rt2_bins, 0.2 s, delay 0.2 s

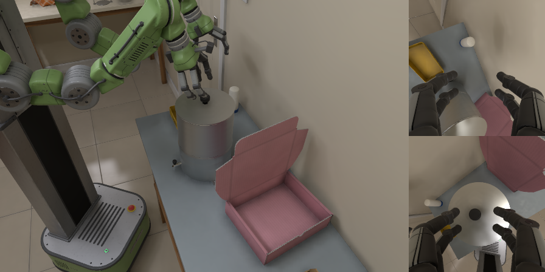R 573 87 359, 33 19 -93, 11 -98 -16, 61, tips 18 -39 147, 18 38 147, -18 38 147, -18 -38 147. L 539 337 331, 45 13 -88, 86 20 47, 71, tips 18 43 147, 18 -43 147, -18 -43 147, -18 44 146. Base. Camera 832 -648 881, -24 69 -68, 95 32 -1

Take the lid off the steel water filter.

0 129 130 125 120 140 128 151 128 131 128 128 125 128 128 125 128 128 131 128 128 128 129 141 133 100 111 128 128 128 128 128 128 128 128 128 128 128 128 128 128 128
